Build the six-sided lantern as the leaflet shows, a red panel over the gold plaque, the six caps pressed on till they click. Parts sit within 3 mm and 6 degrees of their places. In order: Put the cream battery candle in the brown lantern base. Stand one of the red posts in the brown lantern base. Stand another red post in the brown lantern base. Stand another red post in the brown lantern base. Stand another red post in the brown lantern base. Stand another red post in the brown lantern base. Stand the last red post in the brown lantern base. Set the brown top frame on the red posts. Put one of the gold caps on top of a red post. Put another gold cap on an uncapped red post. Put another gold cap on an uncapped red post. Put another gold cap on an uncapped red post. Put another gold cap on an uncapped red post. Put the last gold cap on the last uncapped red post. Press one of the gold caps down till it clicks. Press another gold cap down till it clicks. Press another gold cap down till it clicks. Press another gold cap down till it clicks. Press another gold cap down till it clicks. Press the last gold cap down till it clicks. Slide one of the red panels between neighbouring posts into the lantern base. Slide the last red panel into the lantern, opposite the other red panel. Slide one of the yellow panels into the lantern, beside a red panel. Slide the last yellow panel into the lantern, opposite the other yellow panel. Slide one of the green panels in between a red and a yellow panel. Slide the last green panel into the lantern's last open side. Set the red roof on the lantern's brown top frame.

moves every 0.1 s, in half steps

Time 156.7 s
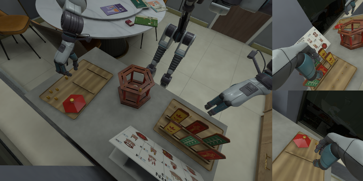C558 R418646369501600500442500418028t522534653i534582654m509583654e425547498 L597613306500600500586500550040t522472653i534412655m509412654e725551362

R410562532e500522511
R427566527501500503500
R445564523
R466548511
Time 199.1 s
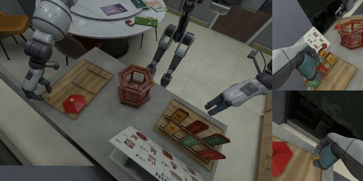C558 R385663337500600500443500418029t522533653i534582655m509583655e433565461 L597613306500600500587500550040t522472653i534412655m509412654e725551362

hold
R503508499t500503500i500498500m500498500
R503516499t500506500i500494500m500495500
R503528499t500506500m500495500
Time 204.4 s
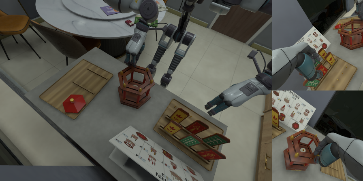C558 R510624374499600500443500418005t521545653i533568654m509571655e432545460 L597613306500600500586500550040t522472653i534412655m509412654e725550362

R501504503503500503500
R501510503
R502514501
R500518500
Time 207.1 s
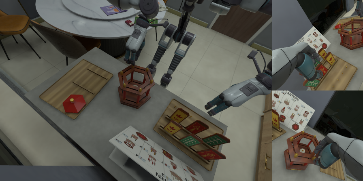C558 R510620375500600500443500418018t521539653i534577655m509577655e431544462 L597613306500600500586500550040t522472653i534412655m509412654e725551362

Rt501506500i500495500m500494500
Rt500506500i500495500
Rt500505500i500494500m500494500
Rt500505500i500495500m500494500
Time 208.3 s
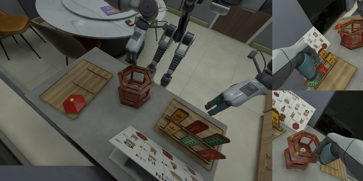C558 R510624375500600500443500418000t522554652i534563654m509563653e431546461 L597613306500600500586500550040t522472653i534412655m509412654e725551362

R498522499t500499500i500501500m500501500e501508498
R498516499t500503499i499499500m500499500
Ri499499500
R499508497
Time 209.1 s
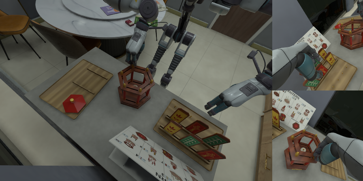C558 R510623374500600500443500418000t522552653i533563655m508563654e432545461 L597613306500600500586500550040t522472653i534412655m509412654e725551362

R543480488t500505499e519484452
R564496482t501507498i499497499m500498499e529492425
R577500474e539498408
R575504476t500506498
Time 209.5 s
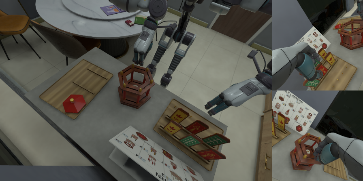C558 R521621371500600500442500418000t522553653i534564655m509563654e437544448 L597613306500600500586500550040t522472653i534412655m509412654e725551362

R562504480
R539514491t500504499i499497499m500498499
R518526498t500501500i500499500m500500499
R502532501e507516492
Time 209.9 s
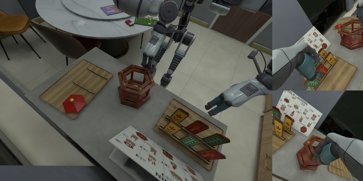C558 R530623369500600500442500418000t522552653i534564655m509563654e442547438 L597613306500600500587500550040t522472653i534412655m509412654e725551362

R498528499t500500499m500501500
R499516497t500502499i500498499m500499500
R500516500t501505498i499497499m500498500
R501508498t500506499i499497499
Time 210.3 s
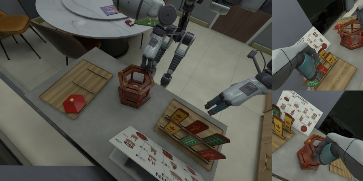C558 R530626369500600500442500418000t522551653i534564655m508562653e442548438 L597613307500600500587500550040t522472653i534412655m509412654e725550362

R501498498
R501484496
R501470490
R506466477m500497499
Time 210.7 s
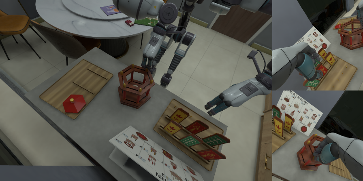C558 R530623368500600500442500418000t522552653i534564655m509563654e442547438 L597613306500600500586500550040t522472653i534412655m509412654e725551362

R511480457t500501499i500499499m500501500e518482473
R516494438t500502499e527490459
R518500421m500500499e532496452
R517502423t500508498i499496499m500497499e531502454
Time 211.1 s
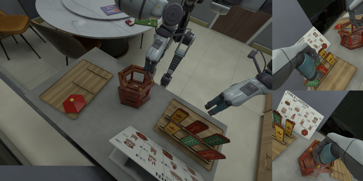C558 R533620359500600500442500418000t522552653i534564655m509564654e447544431 L597613306500600500586500550040t522472653i534412655m509412654e725550362

R514506437t501510497i498495498m500496498
R510512461t500507498i499496499m500497499
R504524482t499500500i499499500m500501500
R501532498m499500500
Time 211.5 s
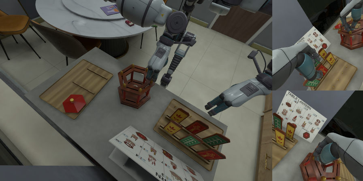C558 R536622348500600501443501418000t522553653i534565655m509563654e451546425 L597613306500600500586500550040t522472653i534412655m509412654e725551362

R499528502i500499499m500501500
R500518500t500506498i499495498m500497499
R500516500
R500510500m500497500
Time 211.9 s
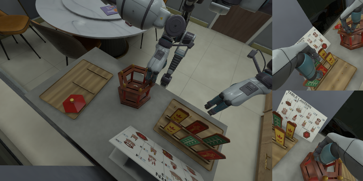C558 R535626348500600500442500418000t522552653i533563654m509563653e451549425 L597613307500600500587500550040t522472653i534412655m509412654e725551362

R501500498e500492500
R499488497
R496472494
R485468484
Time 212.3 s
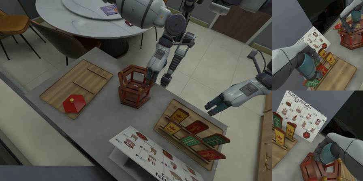C558 R535623348500600500443500418000t522552653i533562654m509562654e451546425 L597613306500600500586500550040t522472653i534412655m509412654e725551362

R468478470t500502499i500501500m500501499
R453494458e491490514
R440500447500500500500t500504499i500499500m500500499e490492516
R443502446t501509498i499496499m500497499e491496514
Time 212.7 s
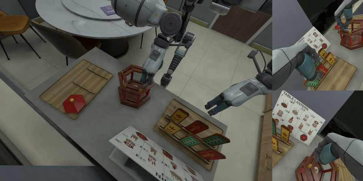C558 R527621340500600500443500418000t522552653i534564655m509564654e449544428 L597613306500600500586500550040t522472653i534412655m509412654e725551362

R452506455t501510497i499495498m500496499e492504510
R470516472t500504499i499498499m500499500
R486526486t499500500i500500499m500501500
R497530497m499500500
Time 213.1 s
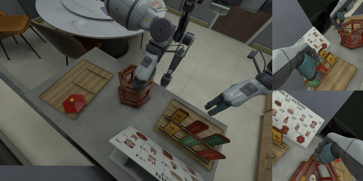C558 R520623333500600501443501418000t522553653i534564655m509564654e448546429 L597613306500600500586500550040t522472653i534412655m509412654e725551362

R502528501t500500499i500499500
R500520500t500505498i499495499m500496499
R500516500
R501508498i499496499
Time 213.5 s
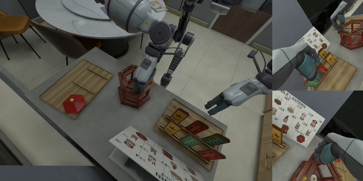C558 R520626333500600500442500418000t522552653i534564655m508563654e448548429 L597613307500600500587500550040t522472653i534412655m509412654e725551362

R501498498
R499486497e499486502
R494470500e498476506
R482466504t500506498
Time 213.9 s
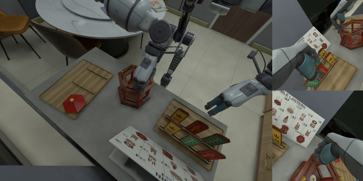C558 R519623333500600500443500418000t522552653i534563655m509562654e448546429 L597613306500600500586500550040t522472653i534412655m509412654e725551362

R461480514t500503500i499500500m500501500
R438494520t500503499
R422498523e463494563
R424502524t500502499i500499499e465494562
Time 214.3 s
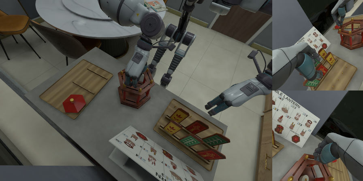C558 R509621336500600500443500418000t522552653i533564655m509564654e442544438 L597613306500600500587500550040t522472653i534412655m509412654e725551362

R438504518t500504499i500498499m500499499e474498550
R461516514e485508529
R483526505t500502500i500499500
R496532501
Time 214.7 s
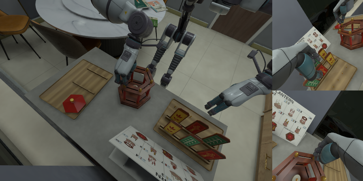C558 R500623339500600500443500418000t522552653i534565655m509564654e438545446 L597613306500600500586500550040t522472653i534412655m509412654e725550362

R500530500m500499500
R500520500t500506498i499495499m500496500
Rm500497500
hold
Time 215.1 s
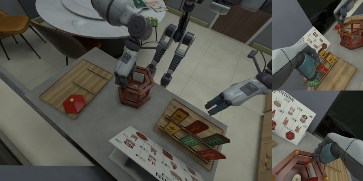C558 R500626339500600499443499418000t523552653i534563655m509562654e438547446 L597613307500600500587500550040t522472653i534412655m509412654e725550362

hold
R501506498
R501496498
R499480502
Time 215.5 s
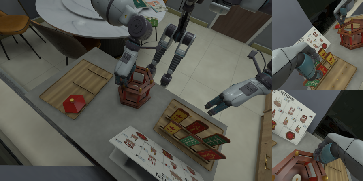C558 R500625339500600500443500418000t522552653i534562655m509562654e438547446 L597613306500600500587500550040t522472653i534412655m509412654e725551362

R499468510m500497499e496476511
R493472531t499500500i500502500m500502500
R489486555
R482498574
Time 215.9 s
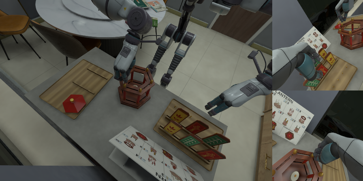C558 R498621345500600500443500418000t522551654i534564655m509564654e436544451 L597613306500600500586500550040t522472653i534412655m509412654e725550362

R480500580t500502499i499499499e473496569
R481504570t500504499i499498499m500499500
R488510551t500505498i499497498m500498499
R495522526t500502499i500498499m500499499
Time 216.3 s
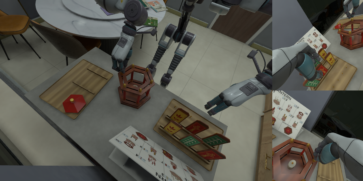C558 R495621359500600499443499418000t522552653i534565655m509564654e431544463 L597613306500600500587500550040t522472653i534412655m509412654e725551362

R499532508m500499500
R500532500m500499500
R500524500t500503500
Rt500507498i499495499m500497499
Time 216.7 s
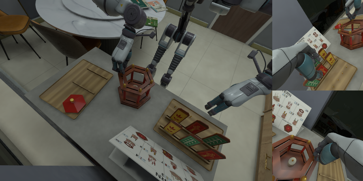C558 R494625360500600500443499418000t522551653i534564654m509562653e431547464 L597613306500600500587500550040t522472653i534412655m509412654e725551362

Rm500497500
R501504498
R501494498e500488500
R501476498
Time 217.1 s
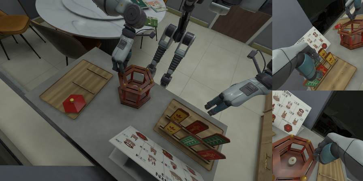C558 R494625360500600500443500418000t522551653i534563655m509562654e431547464 L597613306500600500586500550040t522472653i534412655m509412654e725551362

R501456498
R500456500t499501500i499501500m500502500
R500470500
R500486500
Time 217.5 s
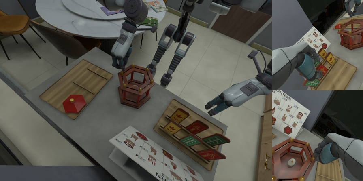C558 R495618360500600500443500418000t522551654i534564655m509563655e431543465 L597613306500600500586500550040t522472653i534412655m509412654e725551362

Rt500503499i500499499
Rt500504499i500498499m500499499
Ri499497499
Rt499502499i499498499
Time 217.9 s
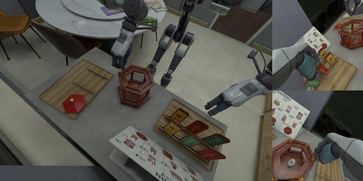C558 R494617360500600500443500418000t522552653i534565655m509564654e430542465 L597613306500600500586500550040t522472653i534412655m509412654e725551362

Ri499499500m499500500
Rt499501499
Ri500498500
Rt500502499i500498499
Rm501499500
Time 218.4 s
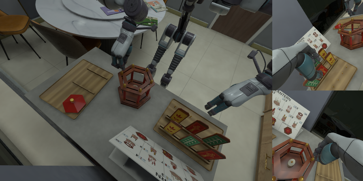C558 R494617360500600500443500418000t522551653i534564655m508564654e431542465 L597613306500600500586500550040t522472653i534412655m509412654e725551362

Rt500503499
Rt500504499i499498499
Rt500503499
R500500500
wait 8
Rm499500499
hold
hold
Rm500499500
R496500505t500501500i500501500m500501501 L499500496t500496500i500503500m500503500
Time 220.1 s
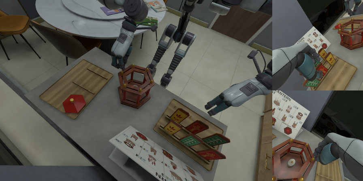C558 R494617360500600500443500418000t522552653i533564654m509564654e431542465 L597613306500600500586500550040t522472653i534412655m509412654e725551362

R490500511t500491500i501510501m501510501 L497502490500498500500t500495500i500505500m500504500
R476496525500498500500t500479501i501516501m500520501e490492539 L493504483499492502500m500504500
R462494542500494500500t500478500i500516500m500516499e484492569 L490508475497484501500t500496500i500505500m500504500
R445488559500490500500i499514499m500515500e481494601 L490512469497478503500t500496500i500505500m500504500
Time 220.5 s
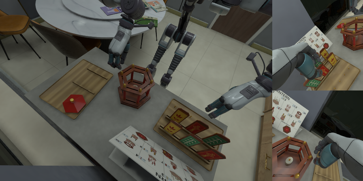C558 R490617364499600500444500417023t522536654i534578655m509580655e429541472 L596614303499600500584501555031t522467653i534417655m509416654e724551361

R433486574501486498500e481498629 L490518469497472503500m500504500
R424482581501482498500i500505500e488498646 L491522471497468503500i500501500m500501500
R424484583501478498500e496502654 L490528473495466502500t500490498i499505499m500505499
R424484583501476498500e504506656 L491530478494468504500t499499500i500501500m500501500
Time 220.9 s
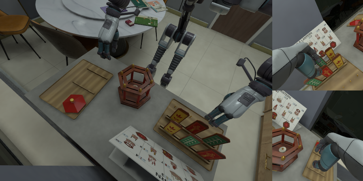C558 R476613379500600500454500411038t522529653i534587655m509587655e426541500 L594618296497600497571504571023t522463653i534421654m509420654e721551358

R424486583501476498500e513510653 L493536483495472502500t500494498i499504499m500503499e486506485
R424486583501476498500e522516646 L498534489497480501500t500504501i500498501m500499501
R422480581500478500500e530512642 L497518490497488501500t500503501
R423496585501478498500e536520630 L501522498
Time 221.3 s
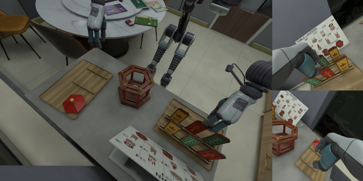C558 R460611396500600500470500405038t522529653i534587655m509588655e429544530 L593625294496600495559506580020t522462653i533422655m509421654e718552355

R422494582500480500500 L499506497
R429508579501484498500
R438512567501488498500
R453516549
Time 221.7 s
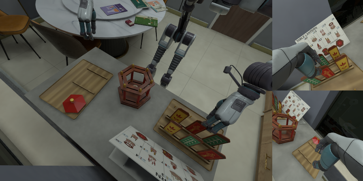C558 R446611411500600499481499402038t522529653i534587655m509588655e437548551 L593625294496600495559507581022t521463653i533421655m509421655e718552355

R470516530
R486512514
R496506505
hold
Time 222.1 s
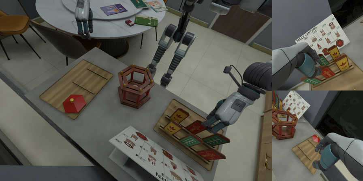C558 R442613415500600500482500402038t522529653i534587655m509588655e440549556 L593625293496600495559507581022t521463653i533421655m509421655e718552355

hold
L498506499t500497500i500503500m500502500
L498514499t500494500i500506500m500505500
L498524499i500506500m500505500
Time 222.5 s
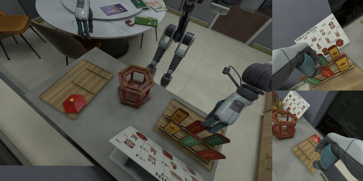C558 R442613416500600500482500402038t522529653i534587655m509588655e439549556 L593627293496600495559506581015t521460653i533425655m509423655e718552354

L498530499498502499500t500495500i500507500m500505500
L498528499t500495500i500507500m500505500
L497520501t500495500i500507500m500505500
L500510500t500495500i500506499m500506500
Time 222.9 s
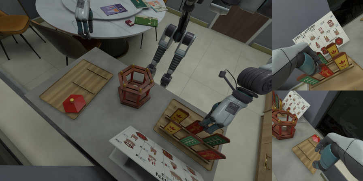C558 R442613415500600500482500402038t522529653i534587655m509588655e439549556 L592632293496600494560507580003t522455654i534432656m509429655e717553354

Lt500495500m500506500
Lt500499499m500503499
Lt501489497i499507498m500503498
Lt502480492i498511496m499507495
Lt503472489i497514494m499510494
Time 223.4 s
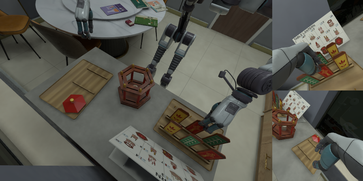C558 R442613416500600500482500402038t522529653i534587655m509588655e439549556 L592632293496600494559507580000t522453654i534434655m509432654e717553354

Lt503474489
L500494500t503474490i496515495m499511495
L499482502
L499460502i495515494
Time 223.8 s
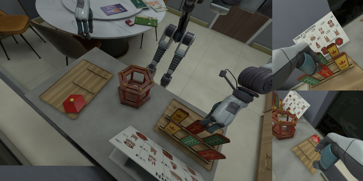C558 R442613415500600500482500402038t522529653i534587655m509588655e439549556 L592630293496600494559507580000t522453653i535435656m508433654e717552354

L499436502
L500410500500498500500
L500394500502496501500
L500384500502494501500
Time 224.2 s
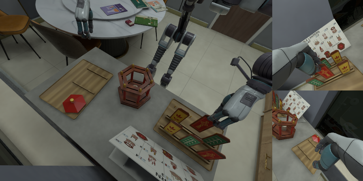C558 R442613416500600500482500402038t522529653i534587655m509588655e439549556 L592612293496600494558507581000t521453653i533435655m508433654e719551356

L499382502500494500500
L492388504501492498500
L482402508501492498500
L459420519501492498500e466478464
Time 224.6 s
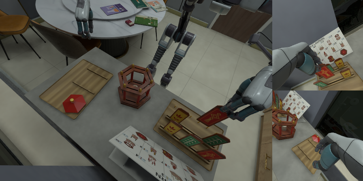C558 R442613416500600500482500402038t522529653i534587655m509588655e439549556 L590591294496600494553507584000t521453653i533435655m508433654e718548354

R498502499 L435434532501490498500e447472451
L412444543501490498500e425464437
L400458549501488498500
L394470553501488498500
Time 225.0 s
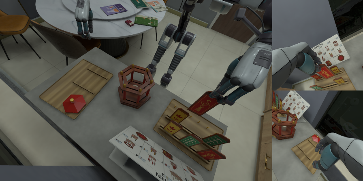C558 R442613415500600500482500402038t522529653i534587655m509588655e439549555 L573581303497600494547507588000t521453653i533435655m508433654e705542343

L392476553500488500500e391468431
R500498500 L392482553498488499500e385464435
L394486553499488497500e375464440
L393488555499488497500e368466446
